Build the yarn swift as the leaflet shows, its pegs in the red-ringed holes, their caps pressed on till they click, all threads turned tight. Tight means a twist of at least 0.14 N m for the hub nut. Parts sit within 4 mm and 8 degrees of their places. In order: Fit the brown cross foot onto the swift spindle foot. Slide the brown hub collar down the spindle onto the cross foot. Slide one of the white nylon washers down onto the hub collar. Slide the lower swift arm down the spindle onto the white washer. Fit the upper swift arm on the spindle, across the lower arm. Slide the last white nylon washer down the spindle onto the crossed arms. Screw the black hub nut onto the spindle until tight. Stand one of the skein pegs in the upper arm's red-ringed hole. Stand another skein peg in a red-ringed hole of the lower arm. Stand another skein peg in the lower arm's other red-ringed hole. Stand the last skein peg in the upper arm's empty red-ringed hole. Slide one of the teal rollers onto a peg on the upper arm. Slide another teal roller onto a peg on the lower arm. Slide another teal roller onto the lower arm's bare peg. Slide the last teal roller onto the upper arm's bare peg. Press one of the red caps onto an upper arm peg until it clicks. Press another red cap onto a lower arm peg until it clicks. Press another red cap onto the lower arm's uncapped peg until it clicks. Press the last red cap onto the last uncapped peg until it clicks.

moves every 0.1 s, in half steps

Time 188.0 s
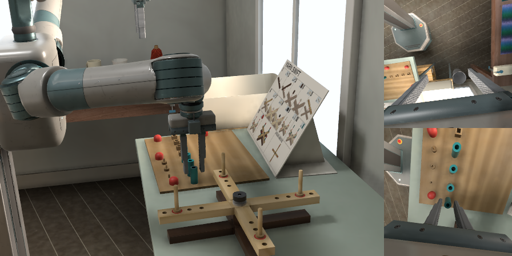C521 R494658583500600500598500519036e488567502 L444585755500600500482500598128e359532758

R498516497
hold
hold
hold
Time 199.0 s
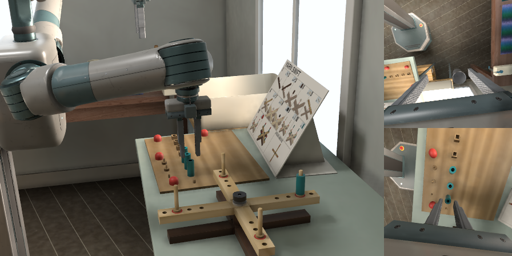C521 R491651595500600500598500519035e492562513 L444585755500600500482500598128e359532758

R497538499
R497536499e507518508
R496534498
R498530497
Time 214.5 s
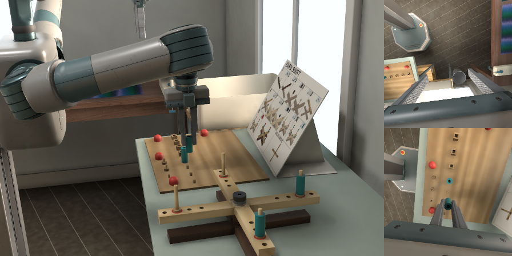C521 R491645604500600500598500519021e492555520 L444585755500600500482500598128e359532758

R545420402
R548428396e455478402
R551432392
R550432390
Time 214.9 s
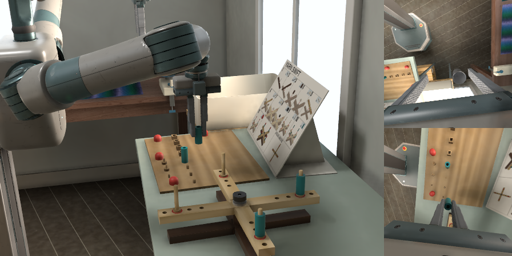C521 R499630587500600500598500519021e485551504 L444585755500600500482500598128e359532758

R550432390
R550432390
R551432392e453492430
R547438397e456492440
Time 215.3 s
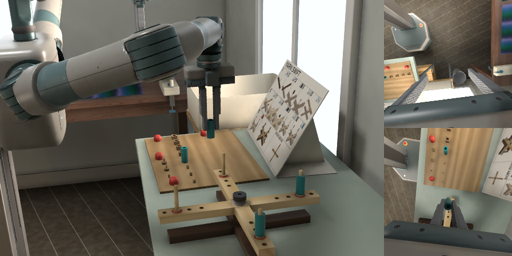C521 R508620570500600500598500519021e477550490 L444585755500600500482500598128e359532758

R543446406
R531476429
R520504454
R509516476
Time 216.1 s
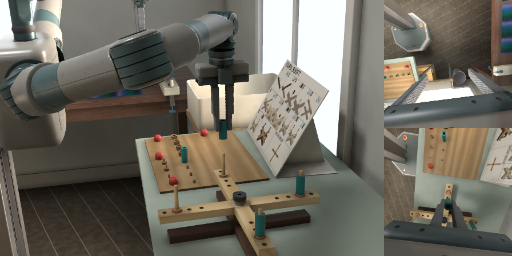C521 R514616556500600500598500519021e472551483 L444585755500600500482500598128e359532758

R498512501
R498524504
R499534505
R499534505
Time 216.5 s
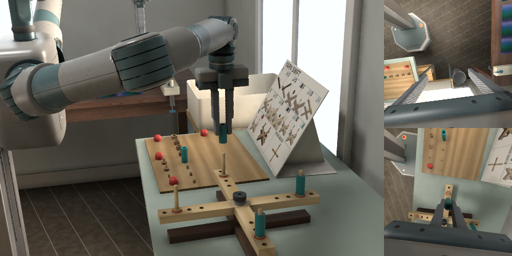C521 R514620557500600500598500519021e473552483 L444585755500600500482500598128e360532758

R498534504
R498530501
R498526501502500499500
R497520499
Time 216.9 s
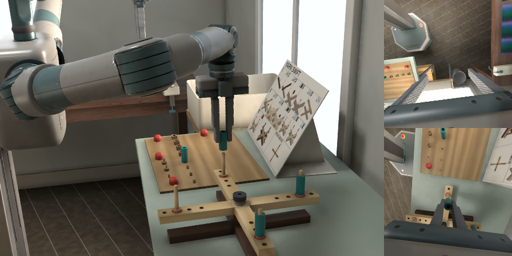C521 R514625558500600500598500519021e474555483 L444585755500600500482500598128e359532758

R499516498
R499514498
R499514498
R497516499
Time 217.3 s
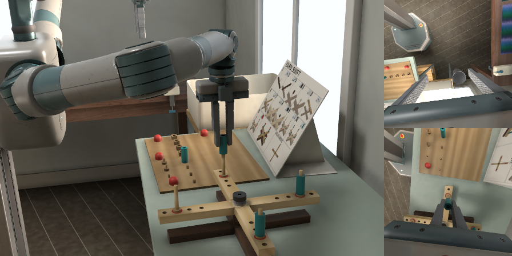C521 R514627558500600500598500519021e474556482 L444585755500600500482500598128e359532758

R497520499e502500503
R496526498e504508502
R499536498e506514503
R499546498e508522502
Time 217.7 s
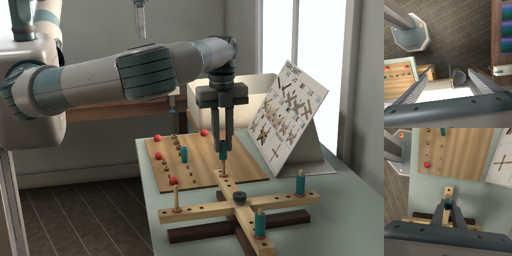C521 R514632558500600500598500519021e474557483 L444585755500600500482500598128e359532758

R499554498
R499552498
R497544499
R496534498
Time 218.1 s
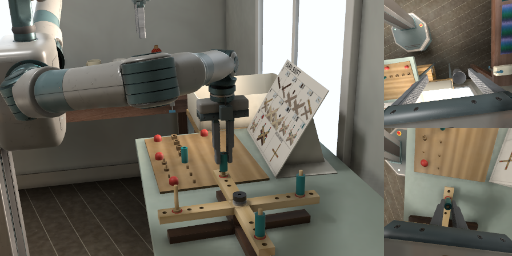C521 R514640558500600500598500519021e475561483 L444585755500600500482500598128e360532758

R496522498
R499514498
hold
hold
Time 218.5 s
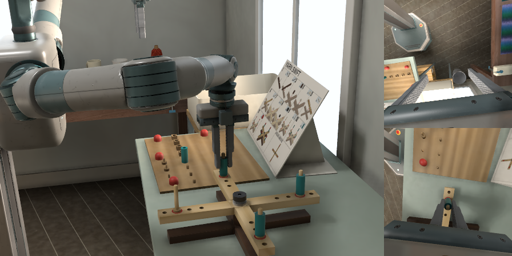C521 R514643558500600500598500519021e476563482 L444585755500600500482500598128e359532758

hold
hold
R497498499500500500514
hold
hold
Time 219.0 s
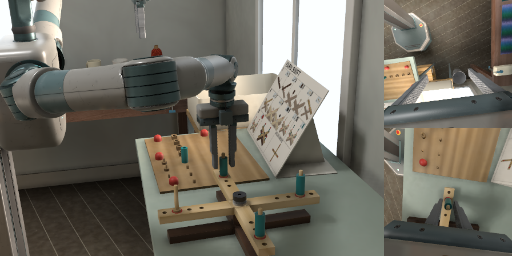C521 R514643558500600500598500519035e476563483 L444585755500600500482500598128e360532758

hold
R499488498
R499468498
R495440507
R487416521e501456518
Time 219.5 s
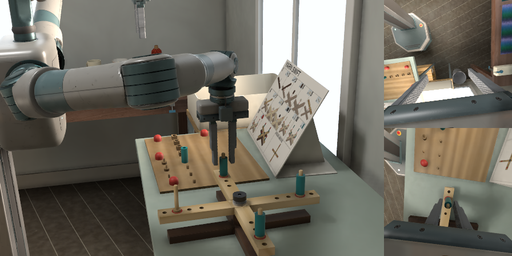C521 R514639558500600500598500519035e475561483 L444585755500600500482500598128e360532758

R475416549e511450535
R463436579e526454557
R452472604e540464576
R445504617
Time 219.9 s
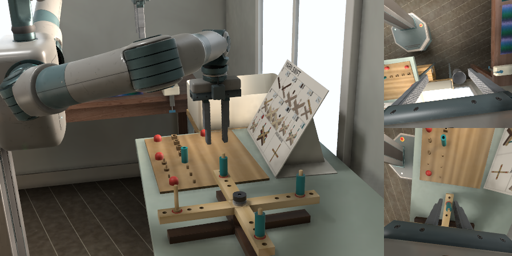C521 R509628569500600500598500519035e478554490 L444585755500600500482500598128e359532758

R444524623
R444534623
R443538621e550498610
R443538621
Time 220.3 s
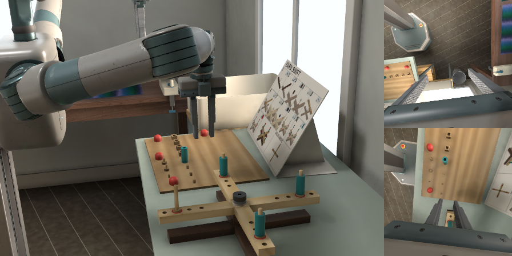C521 R502632586500600499598500519035e486552506 L444585755500600500482500598128e360532758

R441538622
R443538621
R445540617
R450540610e527516623
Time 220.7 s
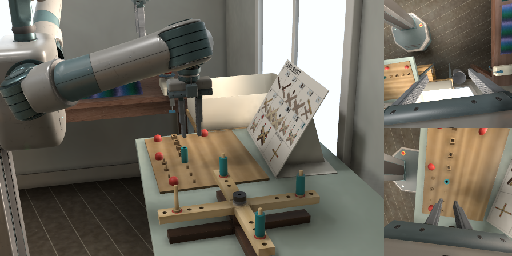C521 R493638606500600499598500519035e493553526 L444585755500600500482500598128e359532758

R459544589e520516602
R471546558e514522573
R482540529
R492526509
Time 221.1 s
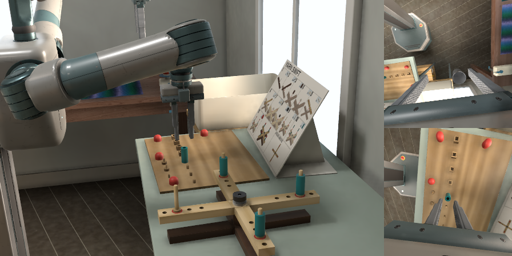C521 R486647620500600499598500519035e496556539 L444586755500600500482500598128e359532758

hold
hold
hold
hold
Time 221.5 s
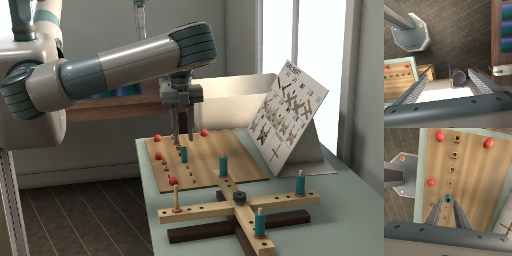C521 R486648621500600500598500519035e496557540 L444585755500600500482500598128e359532758

R499510498
R499522498
R499534498
R499538498
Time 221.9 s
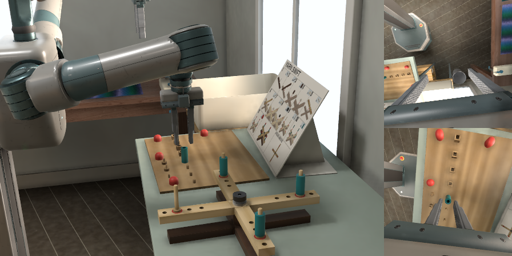C521 R486651621500600500598500519035e497559540 L444585755500600500482500598128e359532758

R499538498
R499536498
R497532499
R499530498
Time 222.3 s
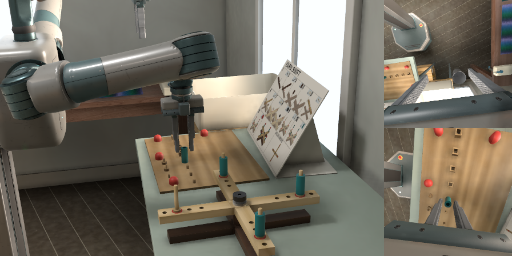C521 R486657621500600500598500519035e498563541 L444585755500600500482500598128e359532758

R497522499
R498514497
R499506498
hold
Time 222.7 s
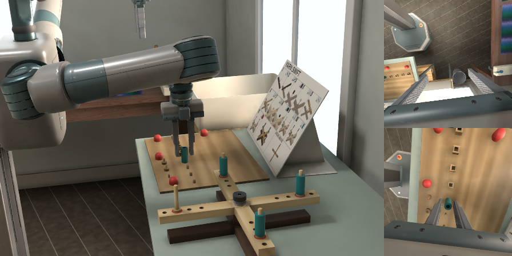C521 R486660621500600500598500519035e498565541 L444585755500600500482500598128e359532758

hold
R499498498500500500475
hold
hold
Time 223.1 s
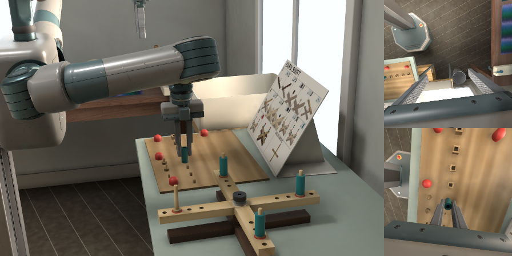C521 R486661621500600500598500519021e498565542 L444585755500600500482500598128e359532758

hold
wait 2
R498476497
R498454492
R498436464e488458463
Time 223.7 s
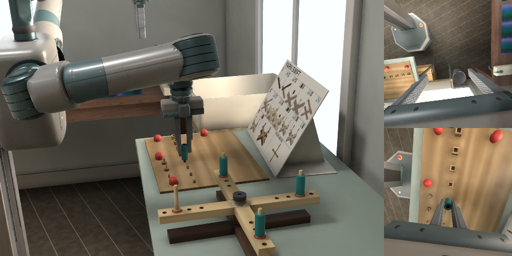C521 R486657621500600500598500519021e498563541 L444586755500600500482500598128e359532758

R497432430e481452428
R494434395
R494440374
R494444362
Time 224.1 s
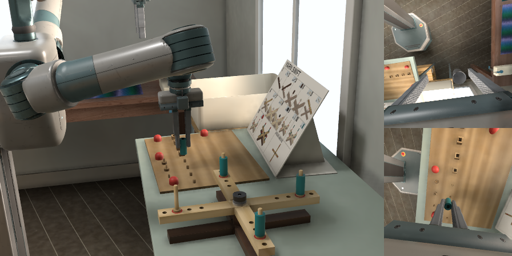C521 R486646605500600501598499519021e494556526 L444585755500600500482500598128e359532758

R496446361e449476361
R495448360e439480359
R493446361e431484362
R493448361e423492362
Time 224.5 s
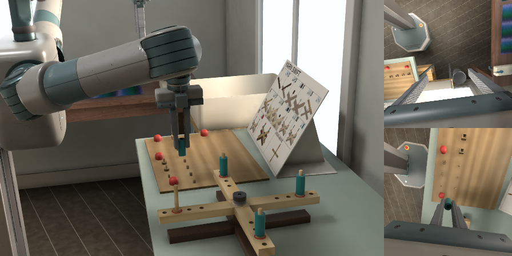C521 R486639585500600501598500519021e485553502 L444585755500600500482500598128e359532758

R492446359e415498365
R495448360e408506369
R495446360e402514374
R495446360e398520384
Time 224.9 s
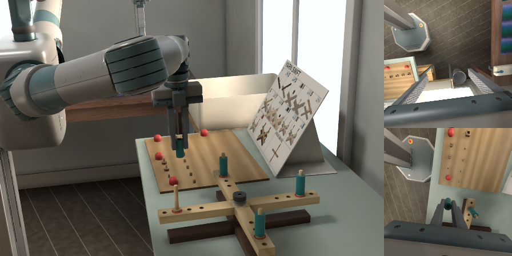C521 R485629560500600501598500519021e470553479 L444585755500600500482500598128e359532758

R495446360
R495446360
R495448360
R495448360
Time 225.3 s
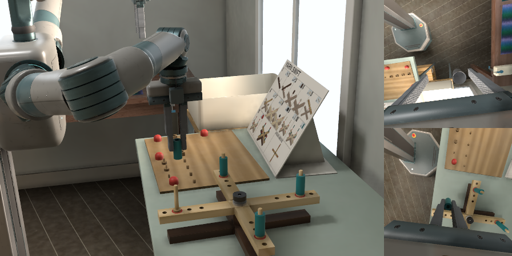C521 R484621538500600501598500519021e452559461 L444585755500600500482500598128e360532758

R495448360
R495450364e409540442
R495458376
R496482405
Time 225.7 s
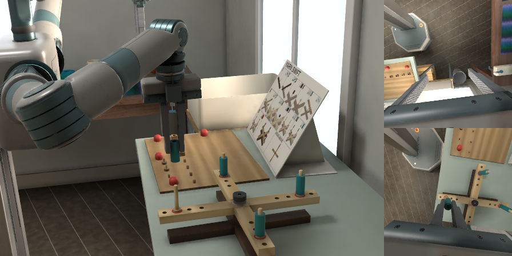C521 R484614519500600501598500519021e436566451 L444585755500600500482500598128e360532758

R498508437
R499518466
hold
hold
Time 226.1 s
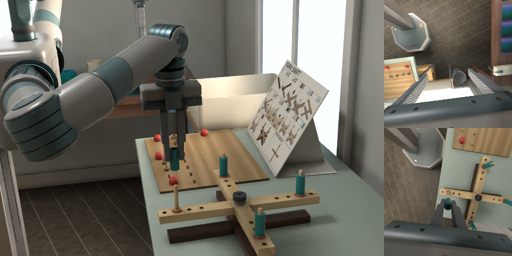C521 R484616511500600500598500519021e431571448 L444585755500600500482500598128e360532758

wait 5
R498498501
hold
hold
R498512504
R497524506
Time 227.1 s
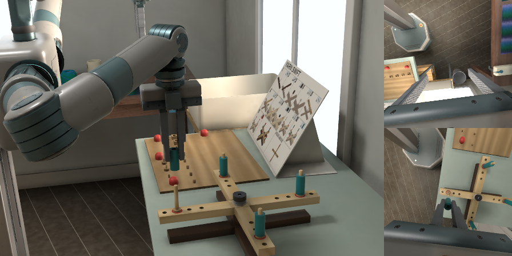C521 R484616511500600500598500519021e431571448 L444585755500600500482500598128e360532758

R498532508
R498534508
R497532506
R498530504
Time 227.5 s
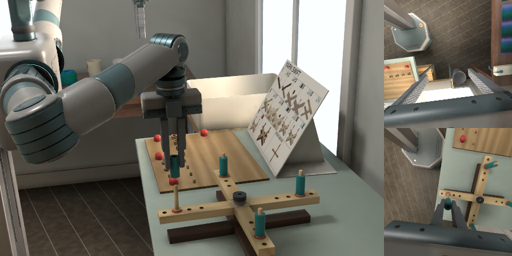C521 R484622512500600500598500519021e432572448 L444585755500600500482500598128e360532758

R497526502
R497522499
R497518499
R497514499
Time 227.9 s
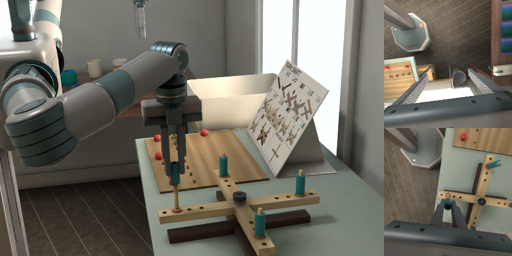C521 R484626513500600500598500519021e431573447 L444585755500600500482500598128e360532758

R497514499
R497514499
R498518501
R498524501
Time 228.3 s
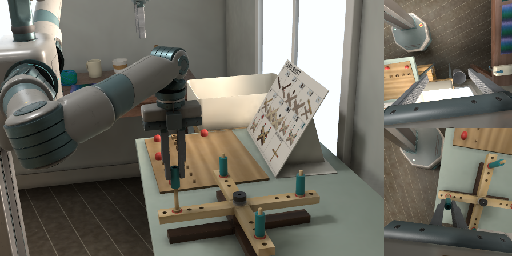C521 R483628513500600500598500519021e431574447 L444585755500600500482500598128e360532758

R500536500
R499548498
R497554499
R497552499
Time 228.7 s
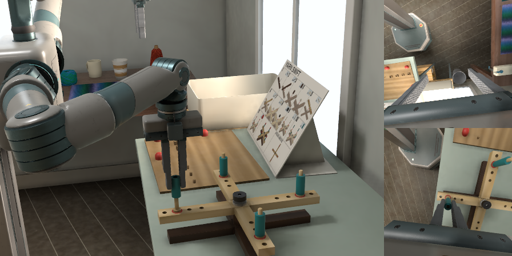C521 R484635513500600500598500519021e431576447 L444585755500600500482500598128e360532758

R497544499
R497534499
R497522499
R498514501
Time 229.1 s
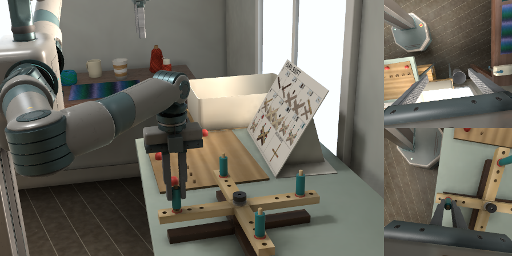C521 R483642513500600500598500519021e430578447 L444585755500600500482500598128e360532758

hold
hold
R499498498
hold
hold
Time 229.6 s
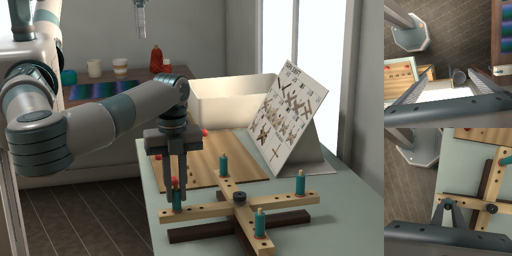C521 R484643513500600500598500519021e430578447 L444585755500600500482500598128e360532758

hold
R497498499499500498514
hold
hold
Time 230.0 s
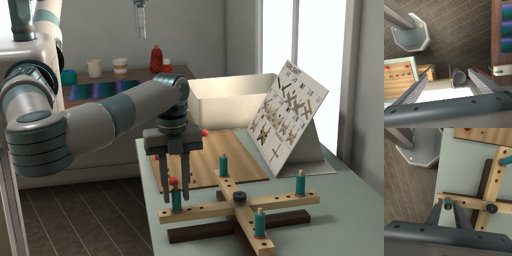C521 R484643513500600500598500519035e430578447 L444585755500600500482500598128e360532758

hold
R498488501
R499468503
R498446517
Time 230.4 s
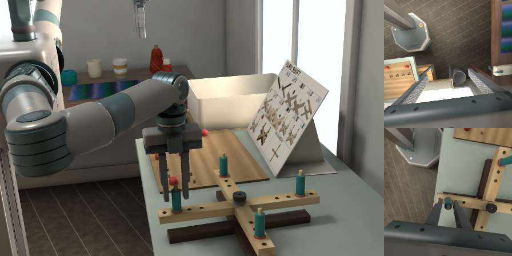C521 R483642513501600500598500519035e430578447 L444585755500600500482500598128e360532758

R496432544e535458517
R493442576
R491470604
R489500624
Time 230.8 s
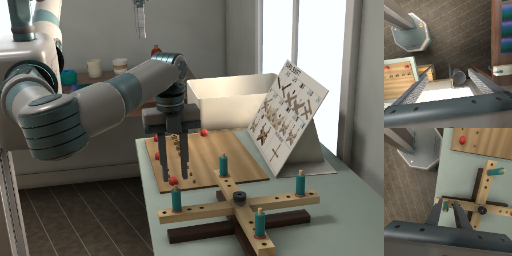C521 R483633520501600500598499519035e438570451 L444585755500600500482500598128e360532758

R488522634501500502500
R487528637503500501505e616446588
R487532637503500501500
R487532637
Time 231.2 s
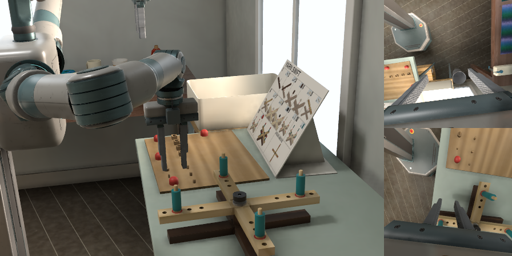C521 R482636544500600499598500519040e457561464 L444585755500600500482500598128e360532758

R487532637
R488532639e611474628
R488532639e604480636
R489542629e593494633
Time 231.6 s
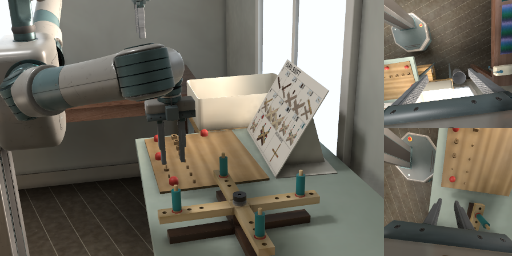C521 R480641566500600499598500519040e475556484 L444585755500600500482500598128e360532758

R490558610e580514618
R492568578
R494566545
R496552521
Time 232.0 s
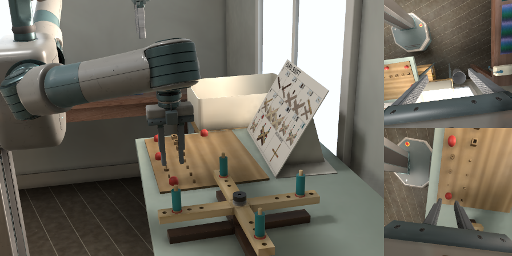C521 R479651582500600499598500519040e486559501 L444586755500600500482500598128e360532758

hold
R498512501
hold
hold
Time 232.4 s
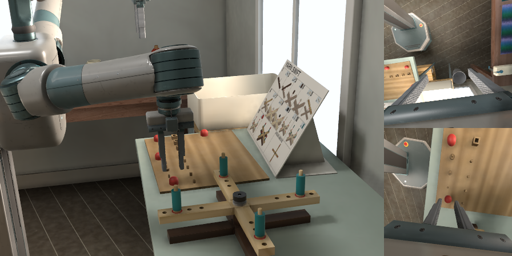C521 R478655582500600500598500519040e488562502 L444585755500600500482500598128e359532758

R499500498
hold
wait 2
R500500496
hold
